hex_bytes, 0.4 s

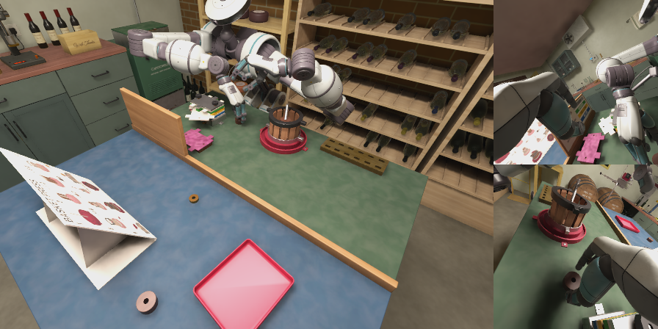R -31 624 1042, 11 99 7, 44 2 -90, 35, tips 21 20 153, 21 97 155, 9 55 92. L -20 397 922, -63 76 12, 75 65 -15, 23, tips 22 -28 153, 23 -88 155, 8 -55 93. Base. Camera 660, 1 67 74, 100 -1 0

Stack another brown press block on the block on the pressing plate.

7ED804879800800800CC580082D8008127A5801800800800800800800800800800CD7800800800800800800800800800800800800
